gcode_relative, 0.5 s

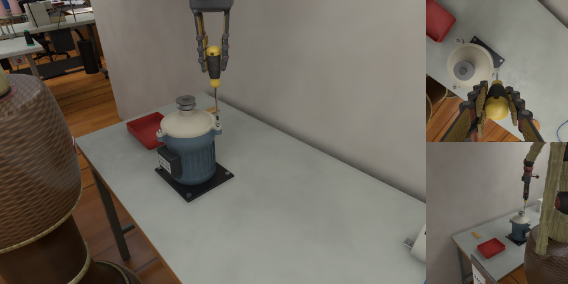R 577 -154 384, 0 0 -100, 81 -59 0, 31. Base. Camera 278 -806 623, 33 76 -55, 90 -43 -5

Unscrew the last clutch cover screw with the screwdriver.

G91 G1 X-0.1 Y5.6 Z-0.1 A-0.3 B0.0 C-61.6 S0.0
